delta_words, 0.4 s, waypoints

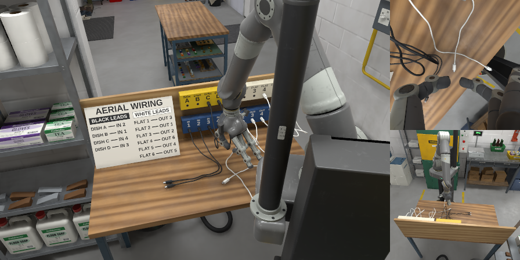R 114 784 914, 2 100 -4, 66 -5 -75, 17, tips 0 -21 157, 30 124 158, 0 19 160, -30 124 157. Base. Camera 944, -3 59 80, 100 4 0

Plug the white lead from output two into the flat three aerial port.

R left 2 down 120 near 11 tipaway 3 tipleft 1t500500500i500501499m500500500r500500501
